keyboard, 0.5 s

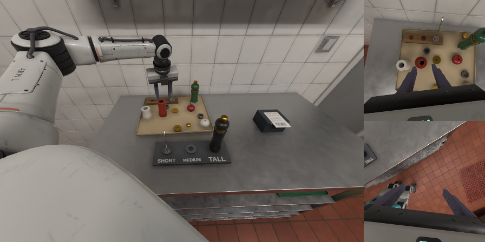R 475 179 -24, 0 100 0, 81 0 -59, 128. L -98 350 570, -10 95 31, 95 0 30, 51. Base. Head 36 43. Camera 504, 0 68 73, 100 0 0

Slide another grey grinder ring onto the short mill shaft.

L> a11 f49 w85 k4 e12
